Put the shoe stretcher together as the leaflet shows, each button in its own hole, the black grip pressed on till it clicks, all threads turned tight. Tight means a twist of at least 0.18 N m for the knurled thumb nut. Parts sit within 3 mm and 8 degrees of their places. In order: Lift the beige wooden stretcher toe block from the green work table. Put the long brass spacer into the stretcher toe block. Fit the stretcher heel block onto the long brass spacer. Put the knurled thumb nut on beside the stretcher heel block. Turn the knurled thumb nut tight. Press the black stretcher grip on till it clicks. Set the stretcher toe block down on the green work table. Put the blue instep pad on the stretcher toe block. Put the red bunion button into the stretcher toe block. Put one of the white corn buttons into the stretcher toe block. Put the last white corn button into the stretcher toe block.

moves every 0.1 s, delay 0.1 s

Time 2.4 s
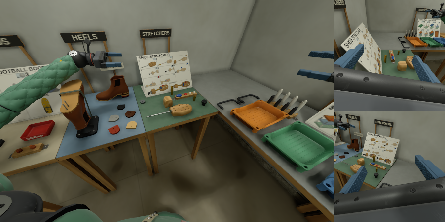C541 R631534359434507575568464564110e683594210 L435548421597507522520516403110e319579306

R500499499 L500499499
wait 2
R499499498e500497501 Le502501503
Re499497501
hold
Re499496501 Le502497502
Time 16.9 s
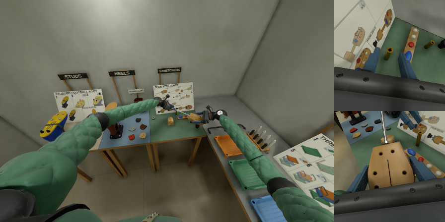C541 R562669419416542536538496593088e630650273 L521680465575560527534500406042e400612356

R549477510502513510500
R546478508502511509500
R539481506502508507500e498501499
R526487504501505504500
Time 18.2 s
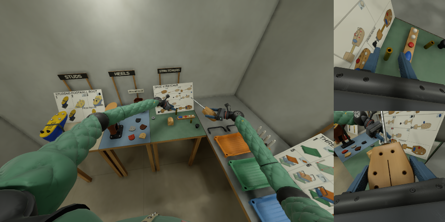C541 R586658423420527553555500583088e634651267 L521680465575560527534500406042e400612356

hold
hold
hold
L504507500
L509516502
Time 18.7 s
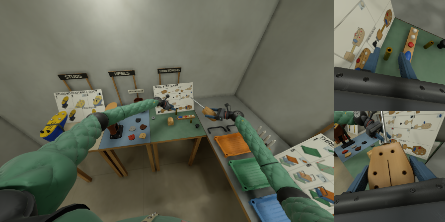C541 R586658423420527553555500583088e634651267 L521680465575560527534500406042e399612356

L513524502
R500498499 L512524504
L511523503
L508520502
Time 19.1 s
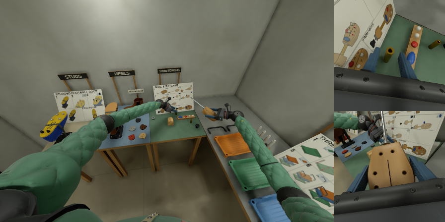C541 R586658423420527553555500583088e634651267 L526691466575560527534500406042e411619355

L505514501
L504509500
hold
L500500499500499500460
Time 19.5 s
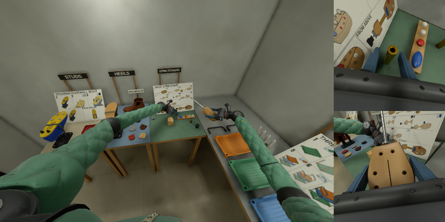C541 R586658423420527553555500583088e634651267 L529697467575560527534500406042e416622355

L499498499500499500460
L499498499500500500460
L499497499501500500468
hold
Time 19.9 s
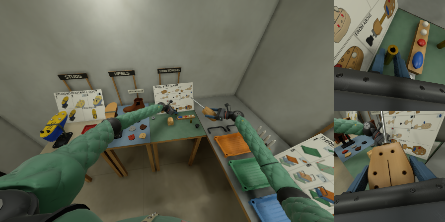C541 R586658423420527553555500583088e634651267 L529697467575560527534500406017e416622355

hold
L499495499
L499486499
L499474499499500499500
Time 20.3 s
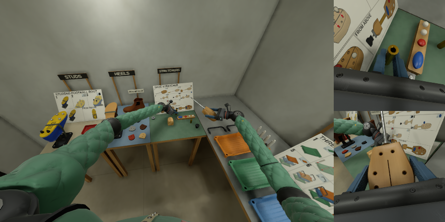C541 R586658423420527553555500583088e634651267 L529696467575560528534500406017e415621355

L500461498498500494500
L502451497496500487500
L506446495493500480500
L508442494491501475500
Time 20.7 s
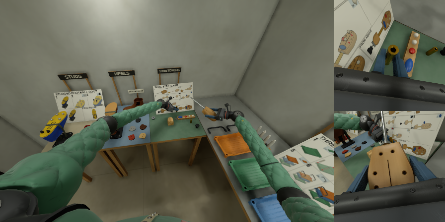C541 R586658423420527553555500583088e634651267 L529684467580555526534494406017e410619355

L508441493489502472500
L507441493488504470500
L506440493486505468500
L506441492486507469500
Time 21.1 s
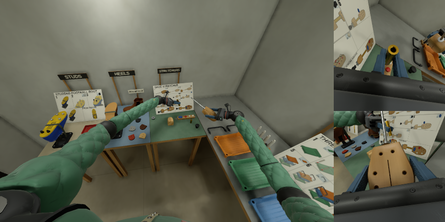C541 R586658423420527553555500583088e634651267 L533660465595526517525468409017e409626351

L506439492486508471500
L506440492487509473500
L508445490489509477500
L512453487491508481500
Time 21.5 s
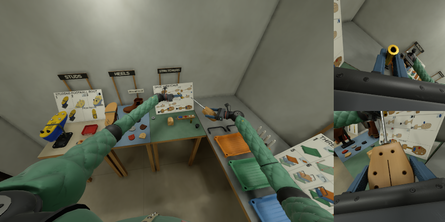C541 R586658423420527553555500583088e634651267 L536634462599485504494443418017e419632349

L516474486495505489500
L519493485498502495500
L512503490
L504501495500500499500
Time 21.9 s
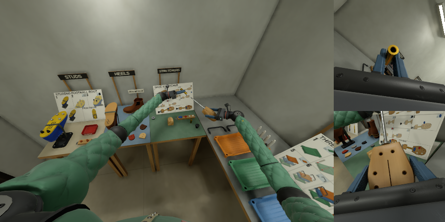C541 R586658423420527553555500583088e633651267 L542626457596473499482439423017e423634348

hold
hold
L502500497
L506502495
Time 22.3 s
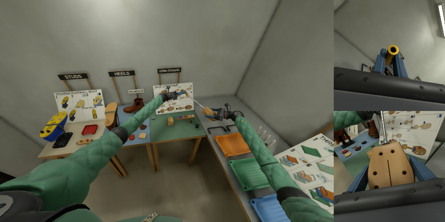C541 R586658423420527553555500583088e634651267 L543626456596472499482439423017e424635347

L508503494
L506502494
L505502494
L504501495
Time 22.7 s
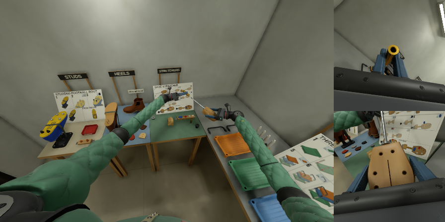C541 R586658423420527553555500583088e633651267 L546628454596472499482439423017e426636346

L502500496
hold
hold
hold
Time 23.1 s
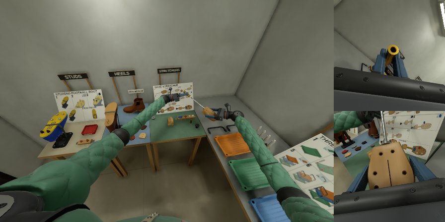C541 R586658423420527553555500583088e633651267 L547629453596472499482439423017e426637346

hold
L505501495
L512505491
L519509486
L523512483e519504499
L529514479
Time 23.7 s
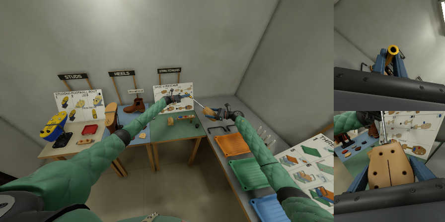C541 R586658423420527553555500583088e634651267 L552632450596472499482439423017e428638344

L531515478
L533517476
L531517477
L529515479
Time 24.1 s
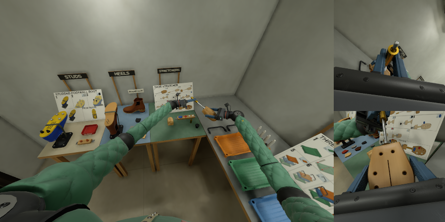C541 R586658423420527553555500583088e633651267 L566639440596472499481439423017e436644340

L525513482
L517509487
L510504492
L504500496
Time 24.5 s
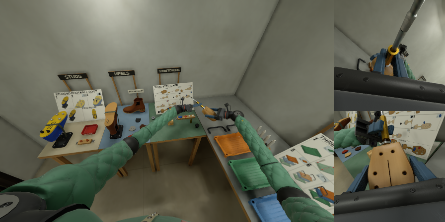C541 R585658424420527553555500583088e633651267 L575645434596472499481439423017e440646337

L500498498500500500519
hold
L499498499
hold
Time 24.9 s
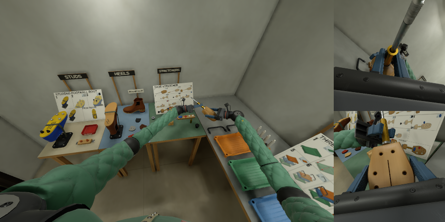C541 R585658423420527553555500583088e633651267 L576645433596472499482439423031e441647337

L497499499
L487501499
L475505499500499501503
L464509499498497507500
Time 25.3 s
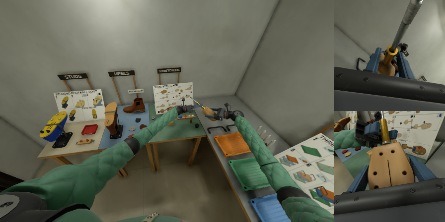C541 R585658424420527553555500583088e633651267 L573646433596472499482439423039e437648336

L459513499495494514508
L454516501492490522500e438490502
L454516501490487526508e435480506
L459511500490487525500e437464516
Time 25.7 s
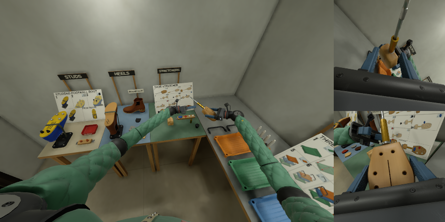C541 R586658423420527553555500583088e634651267 L557653434599495511504432427055e411645336

L467506499492489522500e445449526
L474505498493490519508e458442531
L476503499493491517500e467439531
L480501497494492513500e479443528
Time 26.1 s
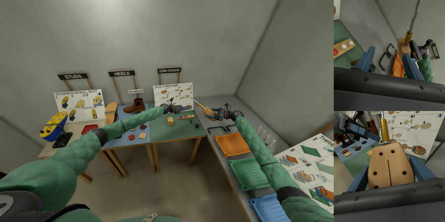C541 R586658424420527553555500583088e634651267 L544657434593527526537431438063e389621348

L483499496495494511500e488448524
L484499496496494511500e494456520
L484498496496494511500e496470512
L483500495495493512508e498490504
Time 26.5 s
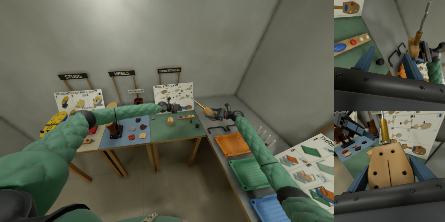C541 R586658423420527553555500583088e634651267 L537657434585542532553435446063e383601356

L477500495494490516500
L470500494493486520500
L464500494492483523508
L459504492491481526500e502485507
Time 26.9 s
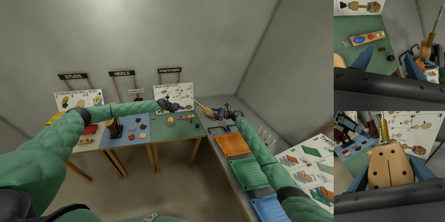C541 R586658423420527553555500583088e634651267 L527657433566563540575446461077e379601354

L458512492492480528503e512483513
L464526493492479529500e525491516
L473540495493479529500e539502518
L484545499494482526500e549509518
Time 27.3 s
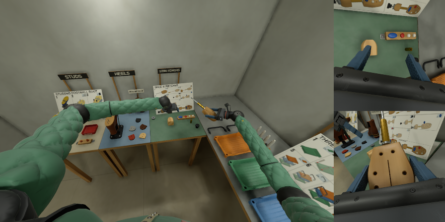C541 R586658424420527553555500583088e634651268 L513663431531584546595473486080e381596357

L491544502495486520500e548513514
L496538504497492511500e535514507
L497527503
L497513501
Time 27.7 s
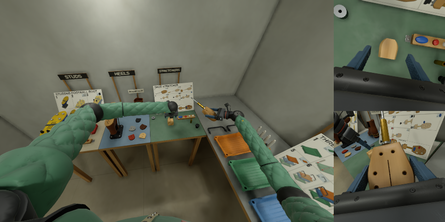C541 R586658423420527553555500583088e633651267 L508681432498590544600499507080e395600361

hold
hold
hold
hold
